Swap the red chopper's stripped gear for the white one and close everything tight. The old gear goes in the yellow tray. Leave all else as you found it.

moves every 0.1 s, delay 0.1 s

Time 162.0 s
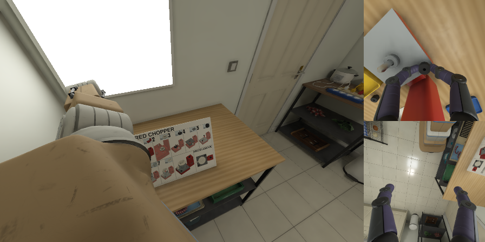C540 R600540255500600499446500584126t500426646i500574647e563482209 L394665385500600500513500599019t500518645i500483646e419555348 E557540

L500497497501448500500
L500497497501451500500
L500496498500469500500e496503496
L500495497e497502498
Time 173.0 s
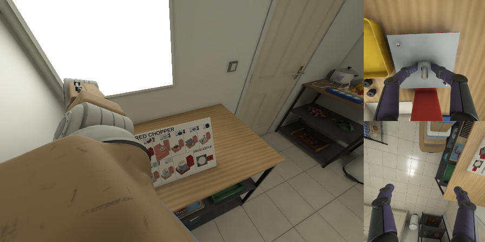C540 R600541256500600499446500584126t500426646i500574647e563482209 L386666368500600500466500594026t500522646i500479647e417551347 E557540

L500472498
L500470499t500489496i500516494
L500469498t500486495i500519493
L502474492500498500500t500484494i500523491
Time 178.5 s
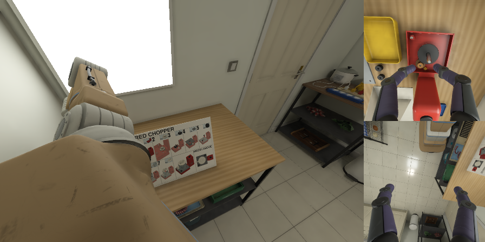C540 R600540256500600499446500584126t500426646i500574647e563482209 L387652367501600499457501590037t500527646i500473646e423541352 E557540

L499499500
hold
hold
hold
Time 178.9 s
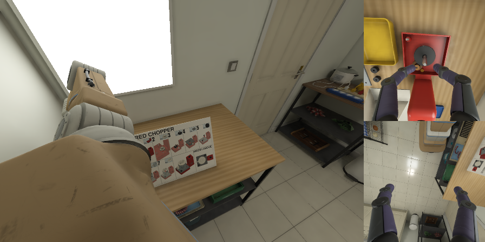C540 R600540256500600500446500584126t500426646i500574647e563482209 L386653368500600500456500590037t500527646i500473646e422542352 E557540

L499507499t500496500i500505500
L499516500
L500517500t500496500
L500513499i500504499
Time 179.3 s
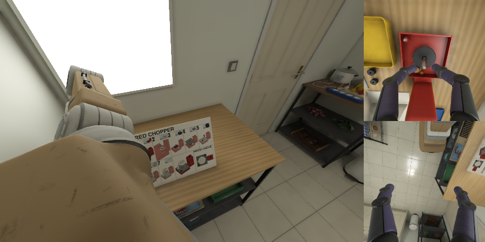C540 R600540256500600499446500584126t500426646i500574647e563482209 L386658368500600500456500590030t500524646i500477646e420545351 E557540

L500507499t500491498i500514496
Lt500496499i500506498
Lt500489497i500515495
Lt500504502i500493503
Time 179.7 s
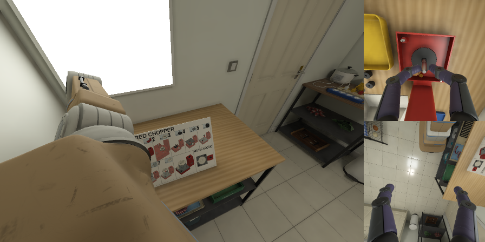C540 R600540256500600500446500584126t500426646i500574647e563482209 L386661368500600500456500590015t500517644i500486644e419548349 E557540

L500498498
Lt500507502i500489504
Li500495501
Lt500494500i500505500
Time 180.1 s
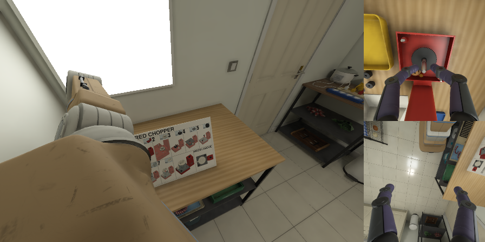C540 R600540256500600499446500584126t500426646i500574647e563482209 L386661368500600500456500590026t500522646i500479647e419548349 E557540

Lt500494500
Lt500494500
Lt500494500i500506500
Lt500494500i500506500
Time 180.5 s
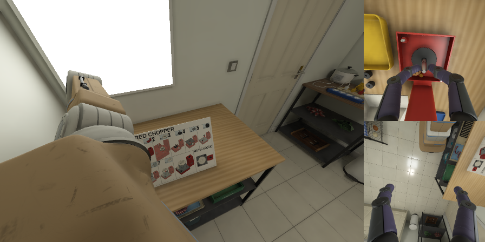C540 R600540256500600499446500584126t500426646i500574647e563482209 L386661368500600500456500590014t500515646i500485647e419548349 E557540

Lt500494500i500506500
Lt500497499i500505498
Lt500491495i500514493
Lt500485492i500522488
